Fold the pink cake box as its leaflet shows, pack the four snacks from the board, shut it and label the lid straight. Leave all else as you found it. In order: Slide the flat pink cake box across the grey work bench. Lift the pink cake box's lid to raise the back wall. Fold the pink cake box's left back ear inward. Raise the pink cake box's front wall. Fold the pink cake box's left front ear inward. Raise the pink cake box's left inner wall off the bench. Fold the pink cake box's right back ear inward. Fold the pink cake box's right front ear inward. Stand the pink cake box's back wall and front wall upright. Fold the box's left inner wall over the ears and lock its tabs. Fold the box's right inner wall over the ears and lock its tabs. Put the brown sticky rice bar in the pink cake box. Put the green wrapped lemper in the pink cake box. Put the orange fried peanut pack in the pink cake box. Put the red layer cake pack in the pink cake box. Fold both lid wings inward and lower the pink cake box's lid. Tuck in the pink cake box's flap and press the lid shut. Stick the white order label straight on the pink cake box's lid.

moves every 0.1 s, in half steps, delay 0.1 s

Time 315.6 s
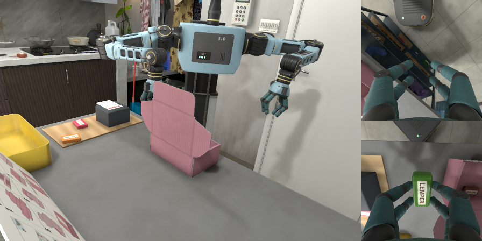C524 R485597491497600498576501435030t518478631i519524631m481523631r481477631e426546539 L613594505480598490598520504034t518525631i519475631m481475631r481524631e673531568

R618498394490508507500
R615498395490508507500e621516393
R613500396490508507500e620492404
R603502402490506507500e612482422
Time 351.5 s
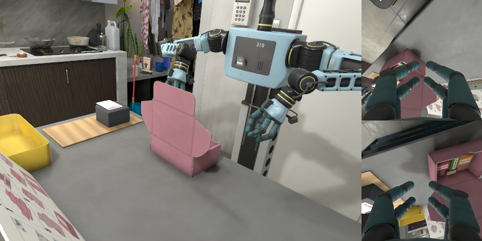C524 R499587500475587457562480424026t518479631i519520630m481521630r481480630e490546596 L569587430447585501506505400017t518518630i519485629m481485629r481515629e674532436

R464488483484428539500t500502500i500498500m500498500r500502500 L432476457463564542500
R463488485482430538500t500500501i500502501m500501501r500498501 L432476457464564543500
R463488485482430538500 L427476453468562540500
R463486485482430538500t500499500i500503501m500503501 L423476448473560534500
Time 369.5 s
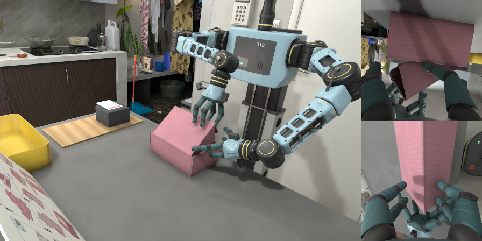C524 R532589450476595478569533565058t518464631i519538631m481538631r481463631e507529528 L537603438432528568432511427074t516507630i519417623m481409615r481582623e627537425

R496526500m500497501
hold
hold
R496504498m500497500
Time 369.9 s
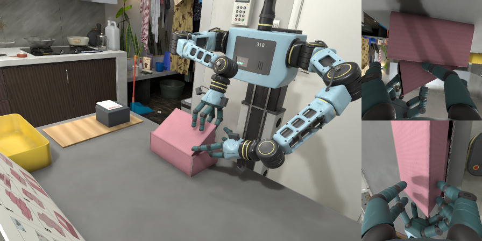C524 R532592450475594476568535564057t518464631i519537631m481537631r481463631e506531528 L537603438432528568432511427074t516507630i519417623m481409615r481582623e627537425

Ri500496500
hold
hold
hold
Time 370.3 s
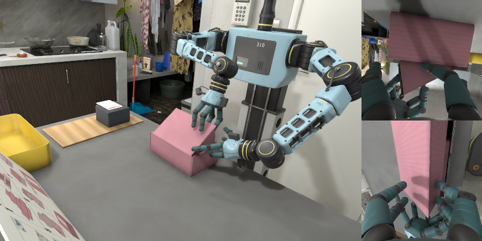C524 R532593450475594476568535564056t518464631i519536631m481536631r481463631e506531528 L537603438432528568432511427074t516507630i519417623m481409615r481582623e627537425

R493514497497500505500
R492526494494498508500
R495536497494498508500
R500536504
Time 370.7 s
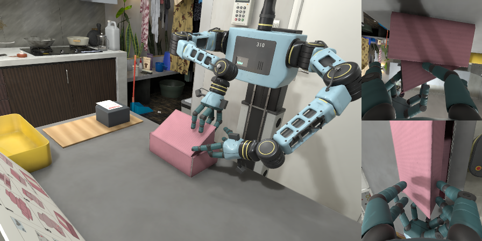C524 R532595449472593474567538564056t518464631i519536631m481536631r481463631e507532528 L537603438432528567432511427075t516508630i519417623m481409615r481582623e627537425

R507532510499500502500
R509526513504500495500
R515514516510502487500
R518506519519502478500
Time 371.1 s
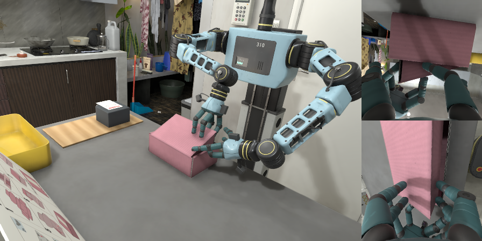C524 R533600451473593474567537565055t518464631i519535631m481535631r481463631e507534528 L537603438432528568432511427075t516508630i519417623m481409615r481582623e627537425

R516506518525500474500i500499499
R515510516527500471500i500501500m500501500 L500502504
R510518511527500471500i500503500r500501500 L504486500
R507522508527500471500t500502501m500502500r500502501 L510468493
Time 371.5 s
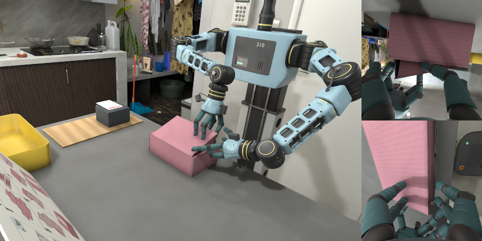C524 R536601454487598488571517568056t518462631i519534631m481534631r481462631e507536528 L537603438432528568432511427072t517506629i519417623m481409615r481582623e627537425

R504524506525500474500t500503500r500503500 L520450481
R504522506521500479500t500503500r500502500 L529444472
R502514505513500486500r500501500 L525458479i500499499r500501499
R502508505 Lr500502499
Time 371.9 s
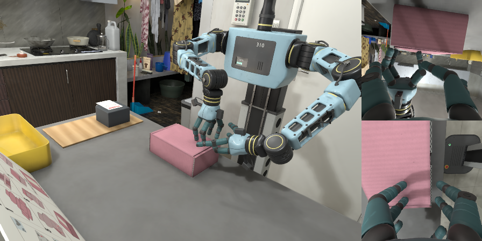C524 R537605455502600503572497569055t518464631i519536631m481536631r481463631e510540526 L540596434432528567433511427073t518506629i519417623m481409615r481582623e631533424

Rt500499500 L504492500i500499499
hold
hold
Rr500502500
hold
